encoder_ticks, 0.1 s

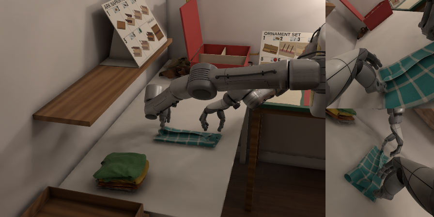R joints 30 30 -64 122 3 -90 71, 523 -59 49, 3 0 -100, 99 11 3, 44, tips 14 21 134, 25 81 136, 6 81 136, -11 81 131. L joints 82 19 -126 43 4 37 88, 742 -26 49, 1 -3 -100, -19 98 -3, 52, tips 13 -17 133, 25 -85 135, 7 -85 135, -11 -85 132. Torso joints 745. Base. Camera 125 1362 888, 37 -82 -45, -92 -39 -4
2389,2394,1325,3434,2085,1025,2851,44,14,21,134,25,81,136,6,81,136,-11,81,131,2986,2269,620,2541,2093,2471,3050,52,13,-17,133,25,-85,135,7,-85,135,-11,-85,132,745,0,0,2048

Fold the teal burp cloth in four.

2395,2393,1331,3445,2093,1010,2847,47,14,20,135,25,83,136,6,83,135,-11,82,131,2998,2279,623,2562,2090,2462,3061,52,13,-17,133,25,-85,135,7,-85,135,-11,-85,132,745,0,0,2048
